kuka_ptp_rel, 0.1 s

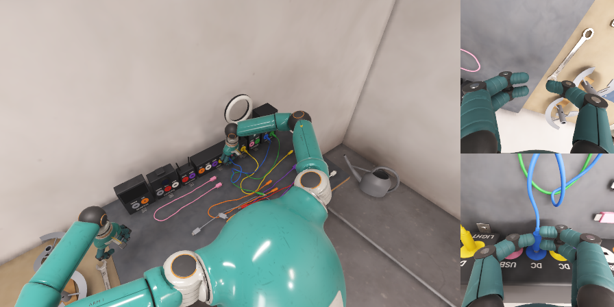R joints 100 65 -86 94 87 -69 -44, 564 -224 39, 14 2 -99, -12 99 0, 5, tips 0 -12 129, 12 10 131, -12 10 131. L joints 103 112 -84 129 96 -77 -25, 378 396 146, 11 6 -99, -42 91 1, 24, tips 0 21 130, 12 -20 131, -12 -20 131. Torso joints 427. Base. Camera -185 217 994, 60 -35 -72, -56 -83 -6

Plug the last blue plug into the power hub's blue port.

R: PTP_REL {A1 0.00, A2 -0.29, A3 0.10, A4 -0.78, A5 0.19, A6 -0.09, A7 -0.53}
R: GRIP(0.0)
R: SET_middle({middle_x 0.0, middle_y -1.0, middle_z -0.4})
L: PTP_REL {A1 -0.01, A2 -0.05, A3 -0.01, A4 -0.05, A5 0.00, A6 0.00, A7 0.00}
L: GRIP(24.6)
